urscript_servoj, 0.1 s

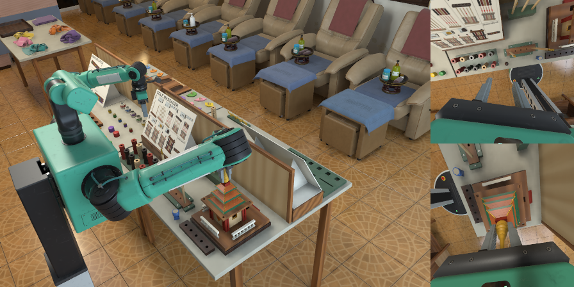R joints 110 23 -127 100 -74 60 155, 579 -106 1107, 0 0 -100, 100 1 0, 25. L joints 97 74 -80 123 101 -103 34, 445 363 1277, 0 0 -100, -29 -96 0, 46. Torso joints 820. Base. Camera -96 -1175 2166, 42 71 -57, 83 -55 -7
servoj([1.9269, 0.4066, -2.2204, 1.7412, -1.2970, 1.0395, 2.7138]) # right
rq_move(196) # right
servoj([1.6936, 1.2854, -1.3889, 2.1548, 1.7644, -1.8023, 0.6005]) # left
rq_move(148) # left
set_torso([0.820])
set_base([0.000, 0.000, 0.0000])

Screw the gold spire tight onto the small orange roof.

servoj([1.9259, 0.4054, -2.2213, 1.7394, -1.2964, 1.0401, 2.7169]) # right
rq_move(219) # right
servoj([1.6935, 1.2845, -1.3890, 2.1539, 1.7643, -1.8025, 0.6006]) # left
set_base([0.000, 0.000, -0.0001])
